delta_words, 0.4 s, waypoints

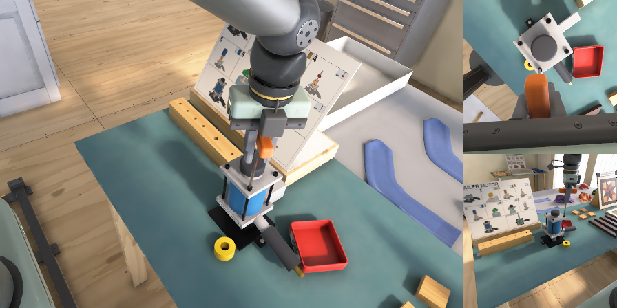R 79 381 382, 0 100 -1, 99 0 13, 19. Camera 1474, 7 71 70, 100 -9 0

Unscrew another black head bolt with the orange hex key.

R right 2 down 1 away 1 ccw 53 close 19
